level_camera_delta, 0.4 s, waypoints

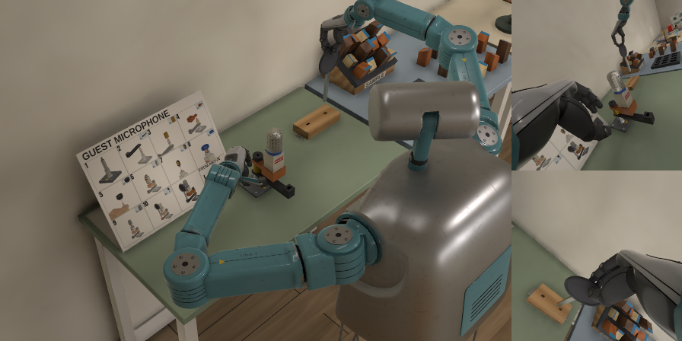R 226 1079 1709, -3 100 2, -68 -4 73, 4, tips 15 36 124, 24 55 125, 6 55 125. L -26 1157 1242, 26 89 37, 11 36 -93, 37, tips 15 -20 125, 24 -73 125, 6 -73 125. Base. Camera 1379, 0 68 73, 100 0 0

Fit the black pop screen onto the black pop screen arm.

R454451372499499498496t501509497i499496498m501497498 L500500500500500500499t500500500i500501500m500500500 B500500500
